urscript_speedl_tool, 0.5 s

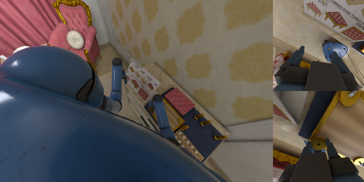R 160 860 283, 0 100 0, 97 0 -26, 49. L -143 715 515, 0 100 0, 82 0 -57, 94. Base. Camera 945, 0 87 48, 100 0 0

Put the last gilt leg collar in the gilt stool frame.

speedl(in_tool([0.001, 0.000, 0.025, 0.00, 0.00, 0.00]), a=5) # right
rq_move(140) # right
speedl(in_tool([0.000, 0.000, 0.000, 0.00, 0.00, 0.00]), a=5) # left
rq_move(0) # left
set_base([0.000, 0.000, 0.000])
